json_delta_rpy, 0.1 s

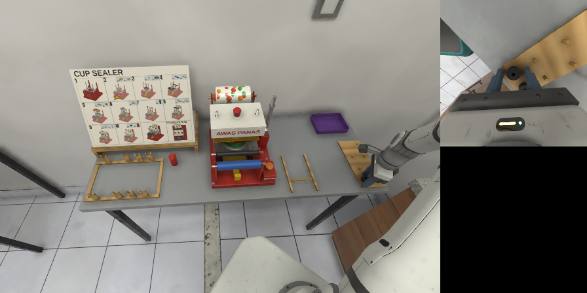R 621 -49 22, 1 0 -100, 99 17 1, 46. Base. Head 36 53. Camera -17 194 736, 48 35 -80, 59 -81 0

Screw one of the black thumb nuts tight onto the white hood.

{"arm": {"grip": 0.17}}
